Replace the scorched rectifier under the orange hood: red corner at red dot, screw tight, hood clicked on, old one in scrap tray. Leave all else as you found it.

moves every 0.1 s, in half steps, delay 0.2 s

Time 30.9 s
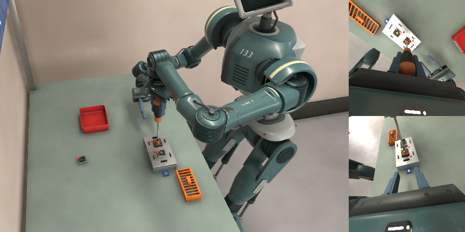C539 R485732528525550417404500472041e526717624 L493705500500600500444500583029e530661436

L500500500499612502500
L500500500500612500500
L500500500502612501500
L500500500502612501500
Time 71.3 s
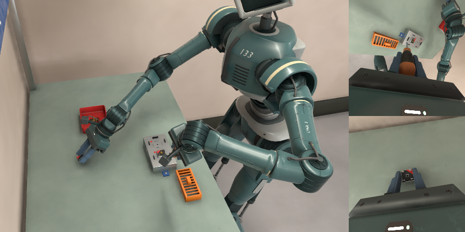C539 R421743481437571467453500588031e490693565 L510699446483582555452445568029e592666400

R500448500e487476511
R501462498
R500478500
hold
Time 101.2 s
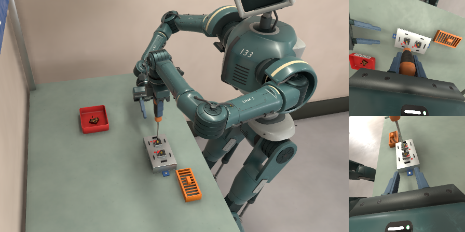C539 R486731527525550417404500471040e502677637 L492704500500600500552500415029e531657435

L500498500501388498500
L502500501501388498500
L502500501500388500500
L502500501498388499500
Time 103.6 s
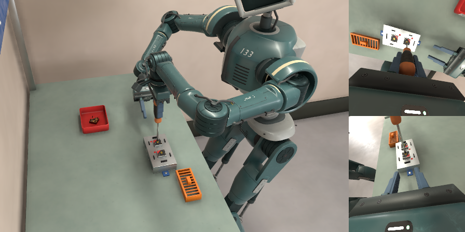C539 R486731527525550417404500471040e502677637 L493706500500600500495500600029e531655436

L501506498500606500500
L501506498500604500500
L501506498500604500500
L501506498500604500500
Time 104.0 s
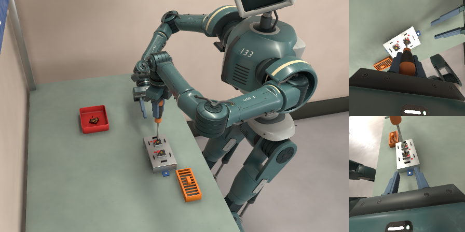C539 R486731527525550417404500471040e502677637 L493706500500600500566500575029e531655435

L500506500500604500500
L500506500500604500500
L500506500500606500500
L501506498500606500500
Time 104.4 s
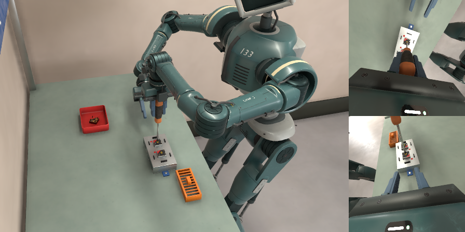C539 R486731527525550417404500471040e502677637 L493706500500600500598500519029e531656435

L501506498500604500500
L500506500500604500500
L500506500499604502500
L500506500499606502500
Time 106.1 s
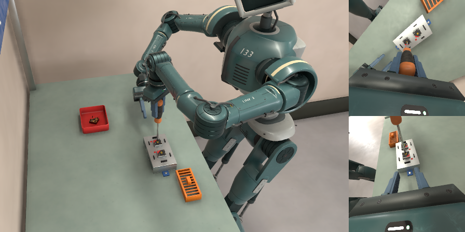C539 R486731527525550417404500471040e502677637 L492706500500600500443500418029e531657436

L502494501500414500500
L502500501501392498500
L500500500501388498500
L500500500501388498500
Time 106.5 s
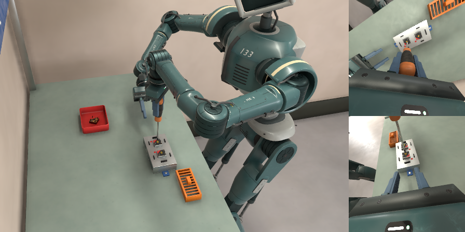C539 R486731527525550417404500471040e502677637 L493704500500600500492500400029e531656435

L500498500499388498500e500492500
L500498500499388498500
L500500500500388500500
L502502501500388500500
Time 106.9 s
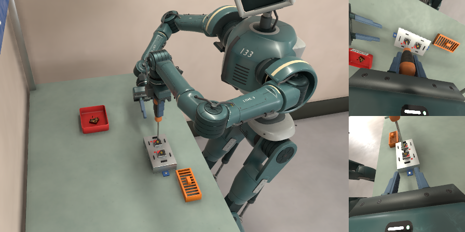C539 R486730527525550417404500471040e502677637 L493704500500600500568500427029e531655435

L502500501500388500500
L500498500501388498500
L500498500501388498500e499492502
L500500500501388498500
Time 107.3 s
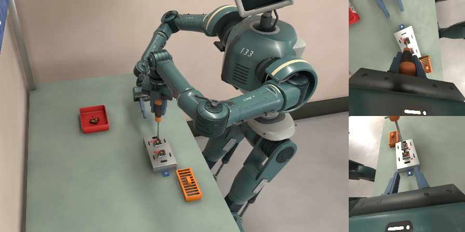C539 R486731527525550417404500471040e502677637 L493704500500600500600500490029e531655435

L500500500498388499500
L500500500498388499500
L499500502500388500500
L499500502501388498500
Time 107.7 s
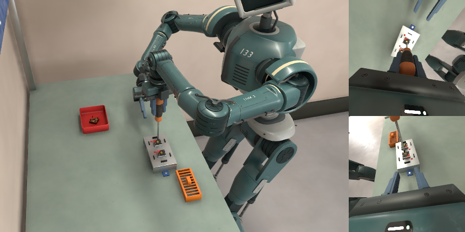C539 R486730527525550417404500471040e502677637 L493704500500600500567500574029e531653435

L500500500501388498500
L500500500501388498500
L500498500498388499500e499490502
L500498500499388498500
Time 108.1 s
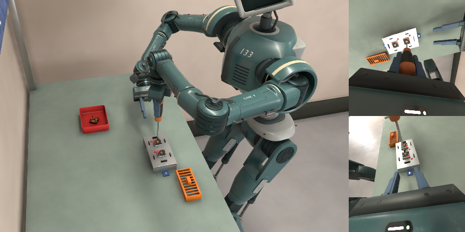C539 R486731527525550417404500471040e502677637 L493704500500600500501500600029e531653435

L500500500501394498500
L500506500500418500500
L500510500500450500500
L500510500500490500500
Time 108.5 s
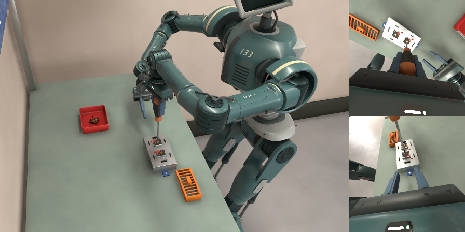C539 R486731527525550417404500471040e502677637 L493705500500600500426500567029e531652435

L500510500500526500500
L500508500500568500500
L500506500500598500500
L500506500500610500500
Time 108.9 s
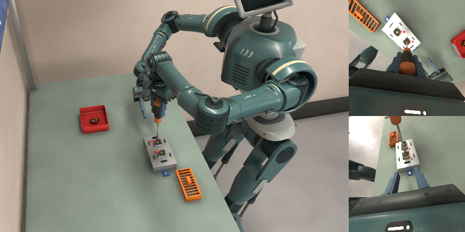C539 R486730527525550417404500471040e502677637 L493706500500600500437500578029e531653435

L500506500500612500500
L502506501499614502500
L502506499501614502500
L501506498502614501500
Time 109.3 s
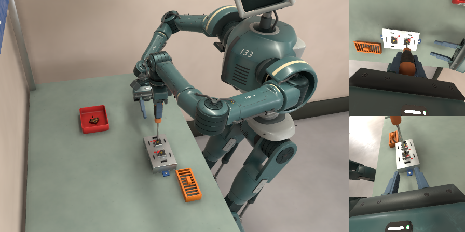C539 R486731527525550417404500471040e502677637 L492706500500600500503500600029e531654436

L500506500500614500500
L500506500500614500500
L500506500500614500500
L501506498500614500500
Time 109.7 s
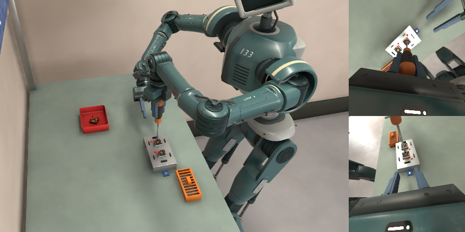C539 R486731527525550417404500471040e502678637 L493706500499600500582501557029e531655435

L500506500500614500500e500500500
L500506500500614500500
L500506500500614500500
L502506499500614500500
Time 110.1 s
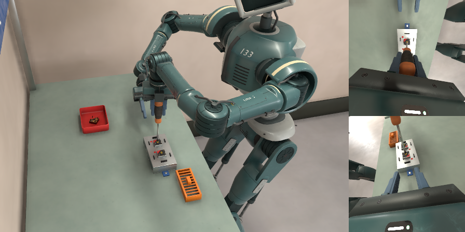C539 R486730527525550417404500471040e502677637 L493706500500600500599500488029e531654435

L501506498500614500500
L500506500500614500500
L500506500500614500500
L500506500500614500500
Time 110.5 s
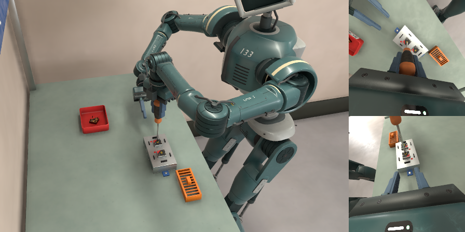C539 R486731527525550417404500471040e502677637 L492706500500600501558501418029e531655435

L500506500500612500500
L502506501499614502500
L502506501499606502500
L501506498500568500500
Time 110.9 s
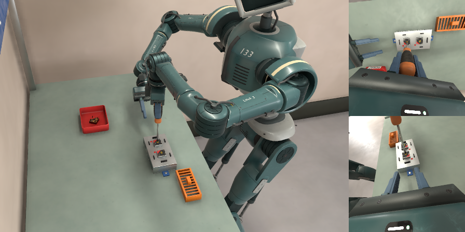C539 R486731527525550417404500471040e502677637 L492706500500600500479500402029e531656435

hold
hold
L500506500
L500504500
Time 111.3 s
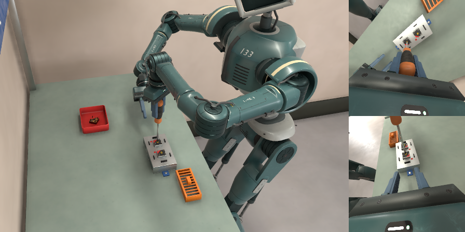C539 R486731527525550417404500471040e502677637 L492706500500600501442500418029e531656435

L500496500
L500488500500494500500
L500486500498456499500
L500494500499414498500
L500500500501392498500
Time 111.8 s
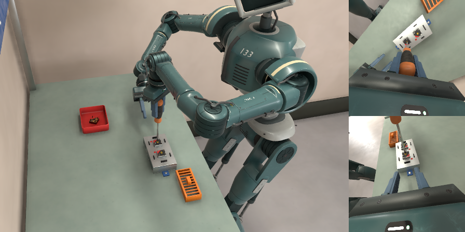C539 R486731527525550417404500471040e502677637 L492705500500600500454500411029e531655436

L501500498501388498500
L502498499500388500500e504492495
L500498500500388500500
L500500500501388498500
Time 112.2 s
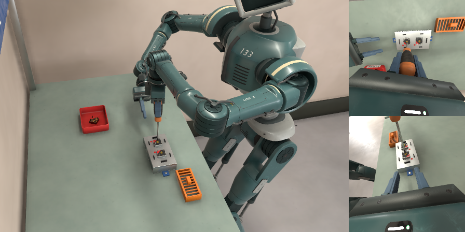C539 R486731527525550417404500471040e502678637 L493705500501600500522500403029e531654435

L500500500501388498500
L502500501499388498500
L502500501498388499500
L500500500500388500500
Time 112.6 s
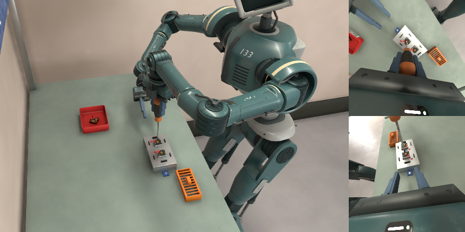C539 R486731527525550417404500471040e502678637 L493704500500600501587500451029e531654435

L500500500500388500500e503490497
L500500500501388498500
L501498502501388498500
L499498502501388498500
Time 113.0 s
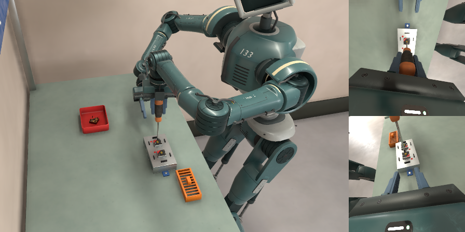C539 R486731527525550417404500471040e502678637 L493705500500600500591500541029e531652435

L500500500498388499500
L500500500498388499500
L499500502501388498500
L499500502501388498500
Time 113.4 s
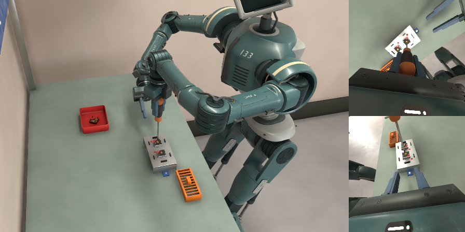C539 R486731527525550417404500471040e502678637 L493705500500600500541501591029e531651435

L500500500501388498500
L500498500498388499500
L500500500498394499500
L500504500501418498500
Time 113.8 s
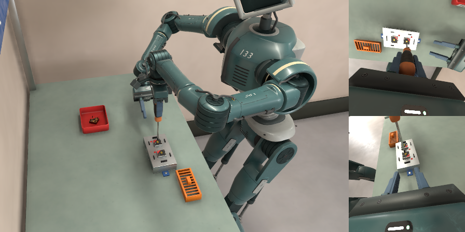C539 R486731527525550417404500471040e502678637 L493705500500600500461500592029e531650436

L500510500501450498500
L500512500500490500500
L499512502499528502500
L502508501500566500500
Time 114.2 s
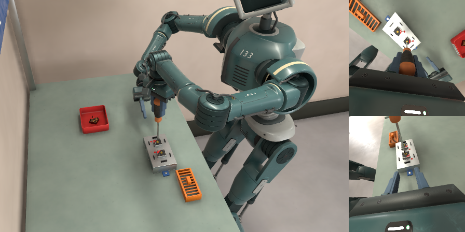C539 R486731527525550417404500471040e502678637 L493706500500600500421500561029e531650436

L500506500500596500500
L501506498502610501500e501502498
L501506498502614501500
L502506499502614501500
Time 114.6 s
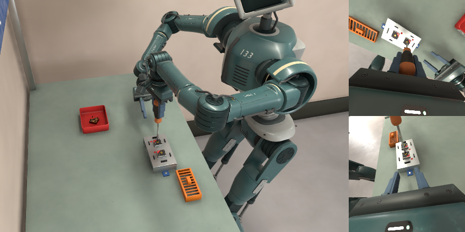C539 R486731527525550417404500471040e502678637 L493706500500600499463501593029e531651436

L500506500500614500500
L500506500500614500500
L500506500500614500500
L502506499502614501500
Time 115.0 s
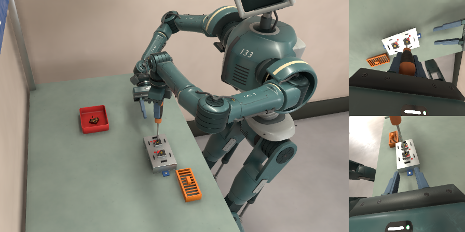C539 R486731527525550417404500471040e502678637 L493706500500600500553501585029e531652435

L501506498502614501500
L500506500500614500500
L500506500500614500500
L500508500500614500500
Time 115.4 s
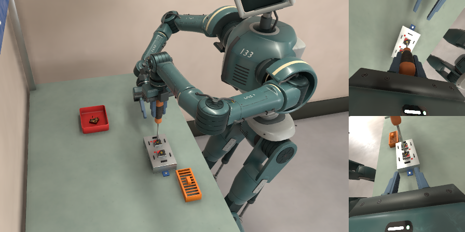C539 R486731527525550417404500471040e502678637 L493706500499600500596501528029e531653435

L500508500500614500500
L500508500500612500500
L500508500500614500500
L500508500500614500500
